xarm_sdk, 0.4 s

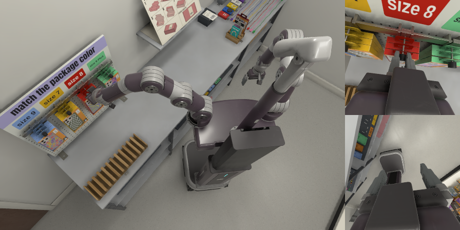R 344 -228 216, 0 0 -100, 0 -100 0, 94. L 233 751 404, 52 51 -69, 70 -71 0, 19. Base. Camera -398 400 1435, 41 -6 -91, -10 -99 2
right.set_servo_cartesian([343.9, -227.7, 215.6, 179.9, 0.0, 0.0])
right.set_gripper_position(850)
left.set_servo_cartesian([233.4, 750.8, 404.4, -179.9, -46.7, 44.7])
left.set_gripper_position(170)
base.move(0.0, 0.0, 0.0)

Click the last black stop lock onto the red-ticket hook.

right.set_servo_cartesian([344.0, -227.5, 215.6, 180.0, 0.0, 0.0])
left.set_servo_cartesian([233.3, 750.9, 404.3, -179.6, -47.2, 44.5])
left.set_gripper_position(360)
base.move(0.1, 0.1, 0.0)
